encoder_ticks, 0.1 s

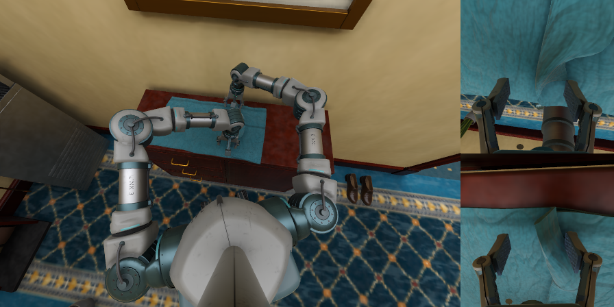R joints 101 29 -108 67 -75 72 -121, 637 -191 875, 5 12 -99, -41 -90 -13, 70. L joints 111 -4 -111 92 103 -75 66, 412 -95 885, 6 12 -99, -42 -90 -13, 70. Torso joints 302. Base. Head -16 68. Camera 92 -19 1580, 36 -10 -93, -28 -96 0
3195,2377,816,2808,1195,2863,674,70,3312,1999,783,3097,3224,1200,2804,70,302,0,0,2048,1865,2821

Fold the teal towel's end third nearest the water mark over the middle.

3201,2392,818,2828,1194,2860,679,70,3313,1988,785,3085,3228,1192,2802,70,302,0,0,2048,1866,2821
